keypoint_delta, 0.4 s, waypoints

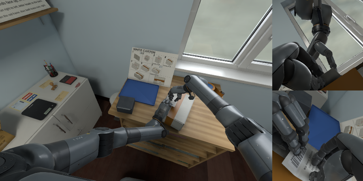R 273 660 510, 4 100 -3, -83 5 56, 12, tips 17 32 123, 25 60 124, 6 61 124, -14 62 121. L 231 656 462, 51 43 75, -23 91 -35, 0, tips 17 -39 123, 24 -52 124, 6 -51 125, -13 -49 121. Base. Camera 782, 0 74 67, 100 0 0

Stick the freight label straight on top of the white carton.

R501506499505499497498499503t500500500i500503501m500500500r500500500 L501496500498505499500497503t500501500i500498500m500498500r500499500 B500500500
